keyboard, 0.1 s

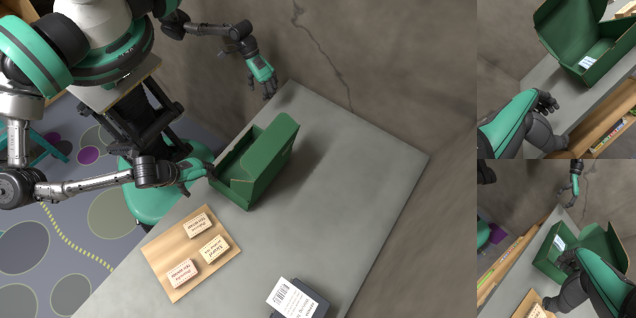R -114 833 367, 20 97 -17, 66 -1 75, 66, tips 15 6 124, 21 87 125, 4 87 125, -13 88 122, -27 86 110. L 82 865 743, 5 100 -5, -67 7 74, 52, tips 15 -13 124, 21 -80 125, 4 -80 125, -12 -81 121, -27 -82 109. Base. Camera 1755, 1 88 48, 100 -1 0

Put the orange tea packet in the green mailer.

R> d3 f1 s15 i1 e8 j1 x1 L> x1
